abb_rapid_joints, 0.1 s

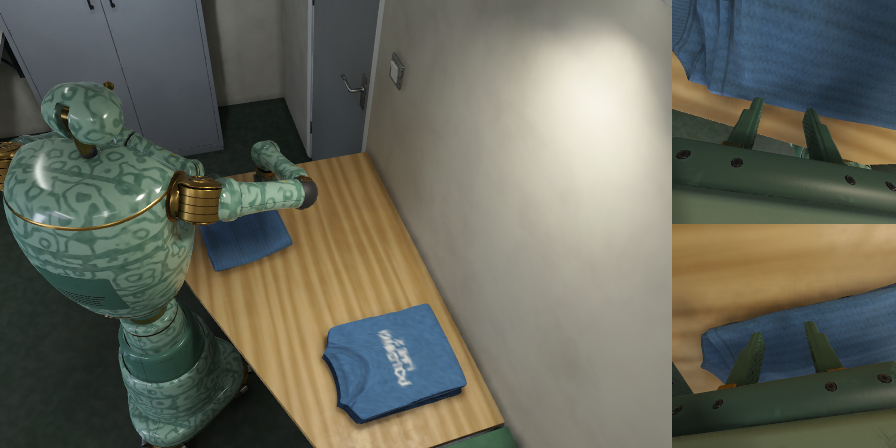R joints 59 45 -79 88 93 -90 125, 463 -271 63, 0 1 -100, -82 -57 0, 46. L joints 73 -2 -110 88 94 -85 67, 324 -67 61, -1 0 -100, -81 -59 1, 46. Torso joints 427. Base. Camera -693 -660 1381, 63 8 -77, 18 -98 5
T_ROB_R: MoveAbsJ [58.8,44.9,-78.7,87.5,92.7,-89.7,125.0], vmax, fine, tool0;
T_ROB_R: g_MoveTo 46.3;
T_ROB_L: MoveAbsJ [73.1,-1.7,-109.5,88.2,94.0,-84.9,67.4], vmax, fine, tool0;
T_ROB_L: g_MoveTo 45.9;
Set_torso [426.9];
Set_base [0.0,0.0,0.0];

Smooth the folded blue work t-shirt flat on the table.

T_ROB_R: MoveAbsJ [56.6,50.9,-78.7,94.1,91.8,-88.3,125.4], vmax, fine, tool0;
T_ROB_L: MoveAbsJ [72.3,-5.6,-110.6,88.9,93.6,-85.7,72.5], vmax, fine, tool0;
Set_base [0.0,0.1,0.0];
